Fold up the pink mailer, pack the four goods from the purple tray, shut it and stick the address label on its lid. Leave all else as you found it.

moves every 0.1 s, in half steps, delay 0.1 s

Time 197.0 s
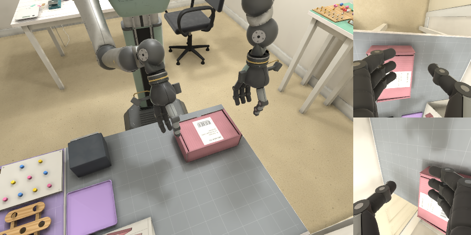C549 R495626349525581447466559573054t500463645i523536646m500535647r477535647e427620438 L560622371507598480533479408054t500537645i523465647m500465647r477465647e564534457

hold
hold
hold
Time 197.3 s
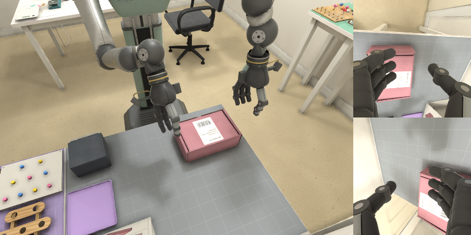C549 R495626349525581447466559573054t500463645i523536646m500535647r477535647e427620438 L560622371507598480533479408054t500537645i523465647m500465647r477465647e564534457

hold
hold
R496498502
done
